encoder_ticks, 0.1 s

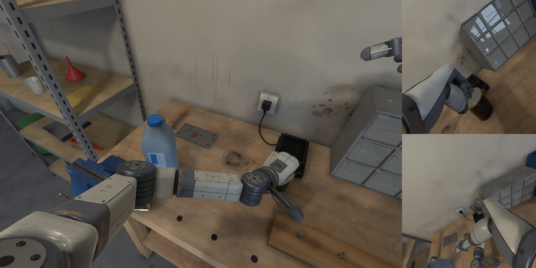R joints 97 44 -48 116 -110 89 -59, 463 -59 521, 36 78 -50, 86 -49 -14, 96, tips 15 -12 123, 21 106 124, 4 106 125, -13 107 122, -28 104 102. L joints 52 23 -81 86 -16 -42 82, 575 -29 104, 53 -20 -83, -77 29 -56, 0, tips 21 -44 80, 17 -48 124, 6 -43 75, -10 -40 66, -22 -39 59. Torso joints 692. Camera 114 39 611, 66 35 -67, 47 -89 0
3153,2545,1507,3365,792,3065,1382,96,15,-12,123,21,106,124,4,106,125,-13,107,122,-28,104,102,2638,2310,1132,3021,1864,1576,2982,0,21,-44,80,17,-48,124,6,-43,75,-10,-40,66,-22,-39,59,692

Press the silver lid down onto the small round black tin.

3153,2546,1507,3365,793,3065,1382,96,15,-12,123,21,106,124,4,106,125,-13,107,122,-28,104,102,2680,2321,1136,3007,1924,1599,2952,0,21,-44,80,17,-48,125,6,-43,75,-10,-40,66,-22,-39,59,692
